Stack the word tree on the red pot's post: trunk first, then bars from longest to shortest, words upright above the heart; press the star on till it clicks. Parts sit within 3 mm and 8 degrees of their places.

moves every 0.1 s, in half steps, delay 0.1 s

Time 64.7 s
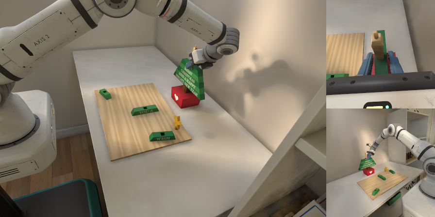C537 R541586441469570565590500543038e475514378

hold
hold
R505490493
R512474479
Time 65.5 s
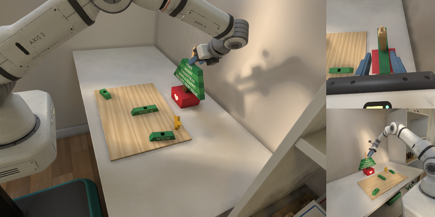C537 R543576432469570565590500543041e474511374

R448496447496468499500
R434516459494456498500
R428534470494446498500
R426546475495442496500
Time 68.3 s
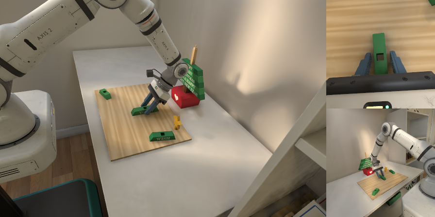C537 R493628410446582479462499593041e468513393

R500500500500500500460
hold
hold
hold
hold
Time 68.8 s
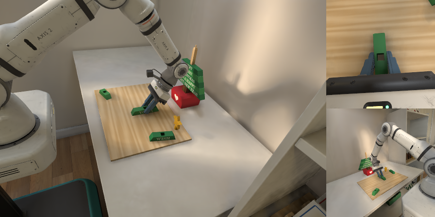C537 R493628410446582479462499593026e468513393

hold
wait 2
R500476500500502500500
R500450500500506500500
R501426503500518500500
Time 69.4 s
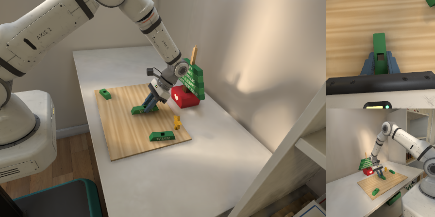C537 R493627410446581479463500593025e467512392

R504416506500530500500
R508410512500540500500
R513406516500550500500
R521406519499556502500
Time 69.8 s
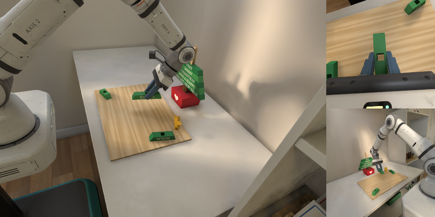C537 R495607412443582492486500599025e462503386

R528406522501558503500
R537410525502558501500
R546412531500558500500
R554418532500558500500
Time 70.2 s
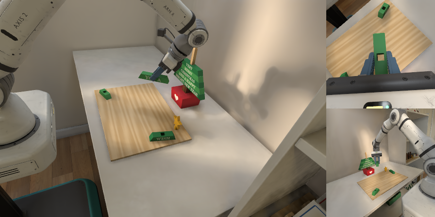C537 R502588417445582517529500596025e458495379

R560422534500558500500
R564424534502558501500
R566424535502556501500
R563428536500556500500
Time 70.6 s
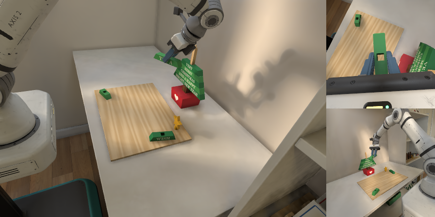C537 R515571425456582538565500576025e457493375

R561430537500554500500
R559440540501544498500
R560454543501534498500
R555474541500520500500
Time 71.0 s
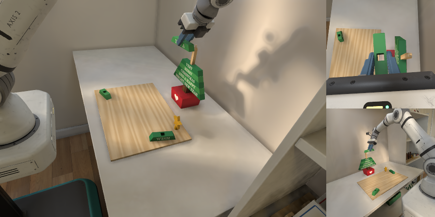C537 R528557432472582550587501548025e457493374

R543488532502510501500
R524498516
R507500505
hold
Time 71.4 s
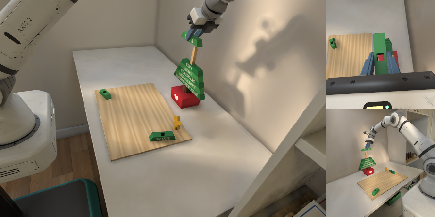C537 R536555438475581552591501542025e462499377

hold
R516504508
R529508514
R532514517
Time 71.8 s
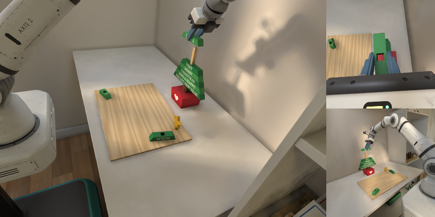C537 R537555439475581552591501542025e463500377

R523514513
R512512507
R504514501
R500516500
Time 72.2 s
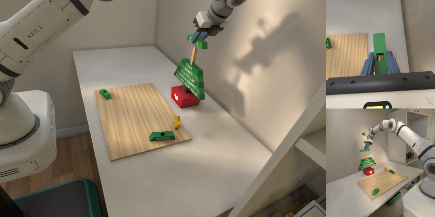C537 R542558441475581552591501542025e468506380

R500518500
R500522500
R500528500
R498538499
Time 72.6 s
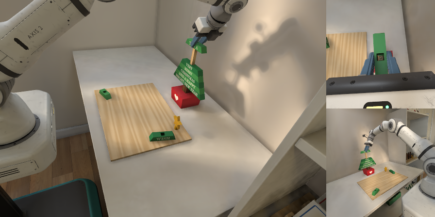C537 R542562441475581552591501542025e469507380

R498548499
R500558500
R500560500
R500552500
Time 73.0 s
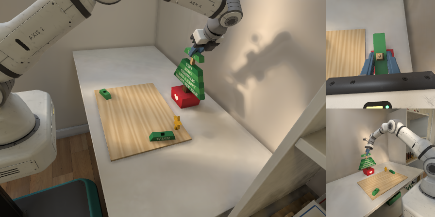C537 R542574441475581552591501542025e470508380

R500536500
R498518499
hold
R500500500
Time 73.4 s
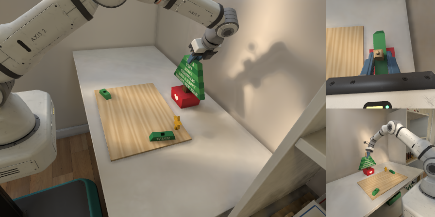C537 R542580441475581552591501542025e471510380

hold
hold
R498500499500500500516
hold
